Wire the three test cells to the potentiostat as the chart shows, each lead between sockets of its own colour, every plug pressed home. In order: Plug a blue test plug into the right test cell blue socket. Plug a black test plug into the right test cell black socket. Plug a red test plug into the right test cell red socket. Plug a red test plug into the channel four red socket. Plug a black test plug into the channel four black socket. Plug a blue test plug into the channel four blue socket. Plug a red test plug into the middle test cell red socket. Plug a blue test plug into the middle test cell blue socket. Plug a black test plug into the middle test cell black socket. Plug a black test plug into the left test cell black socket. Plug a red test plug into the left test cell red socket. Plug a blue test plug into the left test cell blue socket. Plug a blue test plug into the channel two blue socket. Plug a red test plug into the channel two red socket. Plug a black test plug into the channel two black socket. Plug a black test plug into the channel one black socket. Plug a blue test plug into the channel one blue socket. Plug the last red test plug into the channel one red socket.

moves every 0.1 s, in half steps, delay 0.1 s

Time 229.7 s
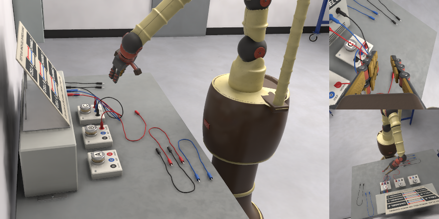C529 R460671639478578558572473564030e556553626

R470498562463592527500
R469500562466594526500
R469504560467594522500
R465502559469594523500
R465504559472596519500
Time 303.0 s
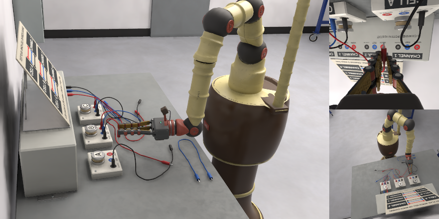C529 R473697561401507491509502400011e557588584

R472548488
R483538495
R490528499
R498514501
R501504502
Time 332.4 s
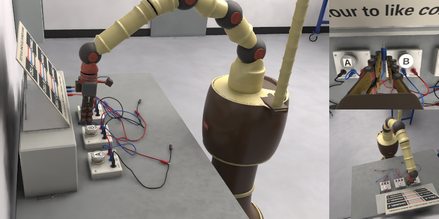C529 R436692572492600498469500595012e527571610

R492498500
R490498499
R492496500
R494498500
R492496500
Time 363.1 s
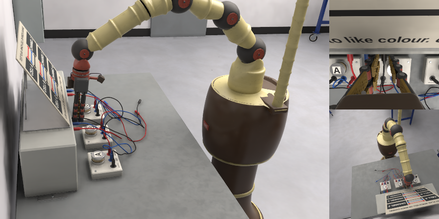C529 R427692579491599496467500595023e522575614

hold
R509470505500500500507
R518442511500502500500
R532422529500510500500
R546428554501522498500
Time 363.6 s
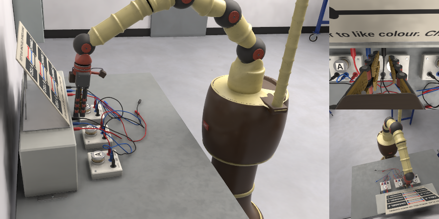C529 R429685581490599497469500595024e525571615

R553448580499536498500
R557472602499544496500
R559494611499550496500
R557502613501556496500
R559506613501558496500
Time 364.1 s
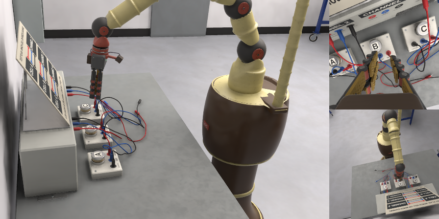C529 R444676604491600499506502600030e537554626

R559506611501556496500
R559506611501556498500
R559506611501558498500
R559504611501558498500
R559506611503556497500
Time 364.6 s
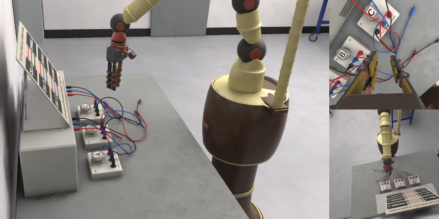C529 R460679634493600502557502582030e547546639

R559506611503556497500
R559510611502558499500
R557516611502560499500
R556524606502560499500
R553548597504560499500
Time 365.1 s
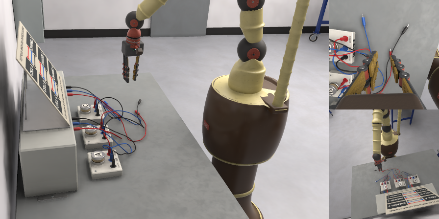C529 R476682663497600505591501541030e555542651

R546570585504558499500
R535592563504550499500
R525604546504544499500
R519600530504534501500
R512586518504524501500
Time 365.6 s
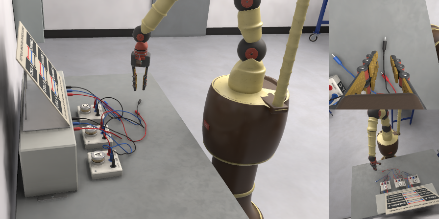C529 R486705682502600508600499494030e547551661

R509564506502514501500
R504546499
R501524498
R502506499501498502500
hold
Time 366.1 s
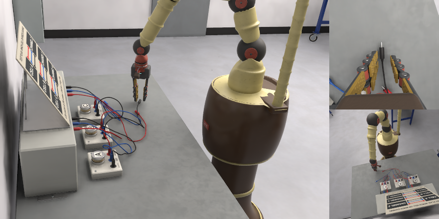C529 R487719683502600509599499485030e539561664

hold
hold
hold
R499498498
R499498496
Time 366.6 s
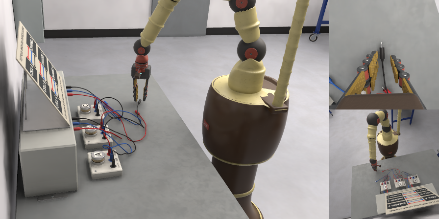C529 R487719683501600509599500486030e539560664

hold
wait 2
R501498498
R498502499500502500500
R496504499
R498506499
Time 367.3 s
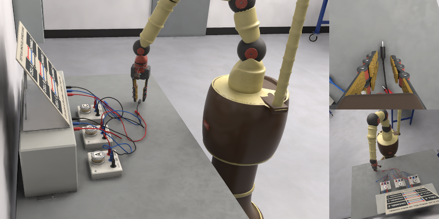C529 R486719683502600509599500485030e538561664

R501508498
R504508499
R504506499
R502508499
R502508499
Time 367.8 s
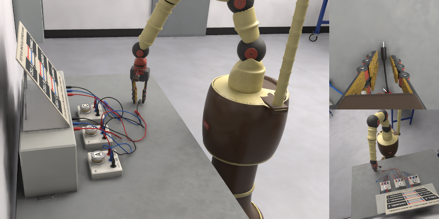C529 R486722683502600509599500485030e537563664

R502508499
R502506501
R502496499
hold
hold
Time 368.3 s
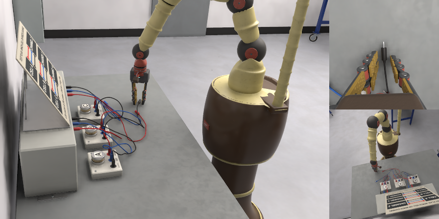C529 R486724683501600509599500485030e536564664

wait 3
R502496499500500500470
hold
hold
R502498501
hold
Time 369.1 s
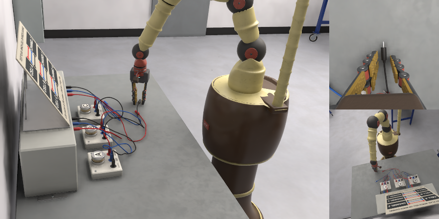C529 R485724683502600509599500485026e536564664

hold
hold
hold
hold
hold
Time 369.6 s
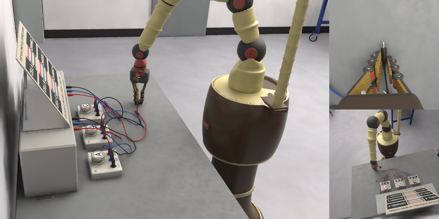C529 R485724683502600509599500485012e536565664

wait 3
R502496499
R504496499
hold
hold
R502470494500494500500
R499442489498486499500
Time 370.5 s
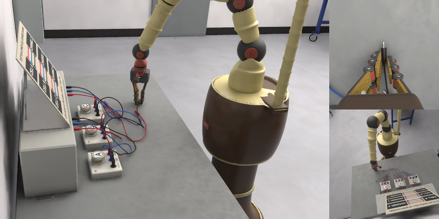C529 R486724683502600509599500485012e536564664

R498414483498478499500
R497400479498474499500
R495390472498470499500
R489386462499466498500
R485396442499462498500
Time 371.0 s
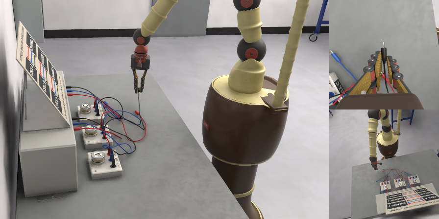C529 R484702678499600508600501505012e548550659

R478410422499458498500
R473436402499454498500
R467456390498452499500
R467470383498450499500
R468476382498450499500
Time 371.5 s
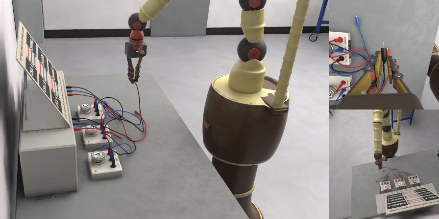C529 R477682657497600507590499544012e556541649

R468478382498452499500
R468478382496452501500
R467478383496452501500
R467480383498452499500
R466480381498452501500
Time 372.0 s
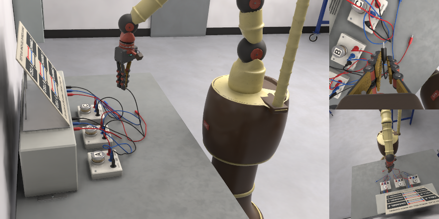C529 R468676625495600505562500579012e553543637

R468484382498452501500
R471490383498454501500
R476500382498456501500
R480512381498456501500
R484524382498456501500
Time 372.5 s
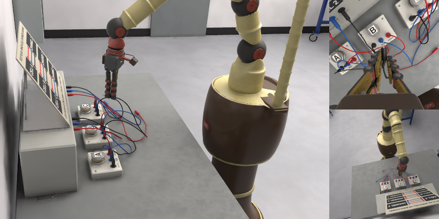C529 R459674593493600502523500597012e547548623

R489536385498456501500
R493542386498458501500
R491546388499460504500
R485546393499464504500
R476540411498470501500
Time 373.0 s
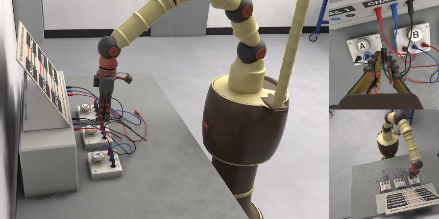C529 R455684562493600499484499599012e540561607

R464530432498480501500
R459518460498490501500
R463510482
R478502496
hold
